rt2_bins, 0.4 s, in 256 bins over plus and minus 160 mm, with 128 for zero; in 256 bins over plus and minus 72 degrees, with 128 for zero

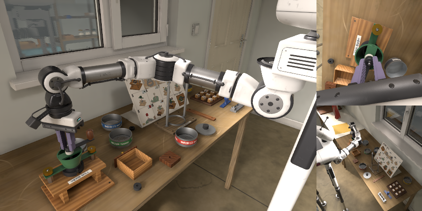R 676 455 175, 1 0 -100, 87 50 0, 19. Base. Camera 108 648 590, 61 -66 -45, -73 -69 2

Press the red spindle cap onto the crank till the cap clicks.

0 128 128 128 128 128 128 167 128 128 128
